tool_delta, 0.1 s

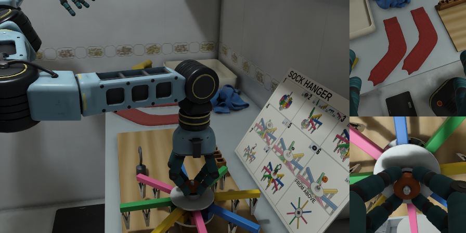R 36 414 584, 0 100 0, 100 0 6, 10, tips 19 -14 131, 19 13 131, -19 12 131, -19 -14 131. L -329 135 1270, 68 73 -3, -14 9 -99, 112, tips 19 66 131, 19 -66 131, -19 -66 131, -19 66 131. Base. Camera 1339, 0 41 91, 100 0 0

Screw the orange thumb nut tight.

R500499501500500522490t500512496i500487494m500488494r500514494 L500500500500500500500 B500500500
